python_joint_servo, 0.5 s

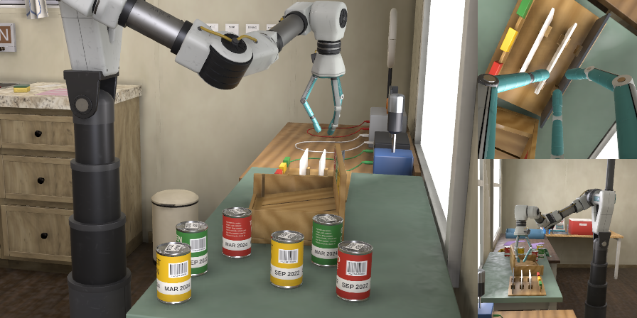R joints 59 -4 -63 80 56 -99 72, 570 189 159, 0 17 -98, 100 -4 0, 28, tips 0 -20 200, 18 10 200, -18 10 199. Torso joints 498. Base. Camera 615 -1497 441, -16 96 -21, 99 16 1
arm.servo_j([1.036, -0.063, -1.097, 1.388, 0.969, -1.732, 1.260])
arm.gripper.move(0.028)
arm.move_thumb(0.000, -0.020, 0.200)
arm.move_index(0.018, 0.010, 0.200)
arm.move_middle(-0.018, 0.010, 0.199)
torso.move(0.498)
base.move(0.000, 0.000, 0.000)

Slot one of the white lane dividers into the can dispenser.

arm.servo_j([0.965, -0.100, -1.156, 1.286, 0.908, -1.609, 1.222])
arm.move_index(0.017, 0.010, 0.200)
arm.move_middle(-0.018, 0.010, 0.200)
